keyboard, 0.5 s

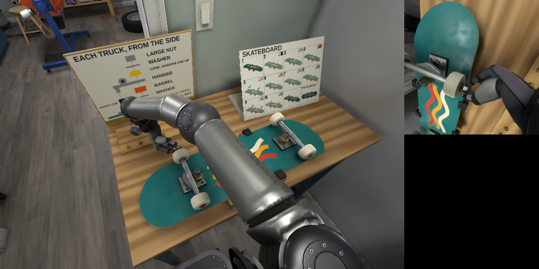R -86 534 351, 93 25 -27, -29 95 -9, 3, tips 13 27 104, 14 48 105, 5 38 53, -8 36 47. Base. Head -25 52. Camera 637, 0 79 62, 100 0 0

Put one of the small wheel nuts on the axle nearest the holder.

> a2 r2 s1 k3 q1 j3 z2 thumb -2 -13 4 index -2 12 3 middle 0 0 -1
